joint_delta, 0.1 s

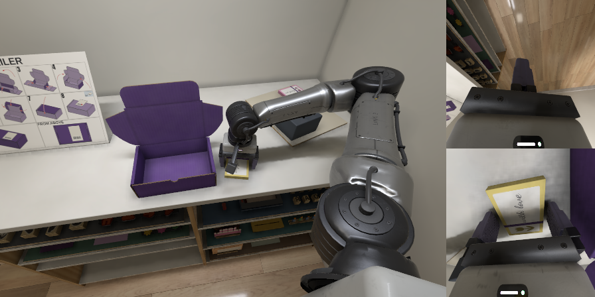R joints 79 106 -90 135 -96 80 -73, 264 -472 20, 0 0 -100, 98 22 0, 89. L joints 114 32 -104 113 -72 81 -101, 451 101 152, 0 0 -100, -3 100 0, 0. Torso joints 360. Base. Head -72 48. Camera 185 -75 528, 21 -64 -74, -95 -31 0

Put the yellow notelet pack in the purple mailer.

R494498493499491489502500 B500500500
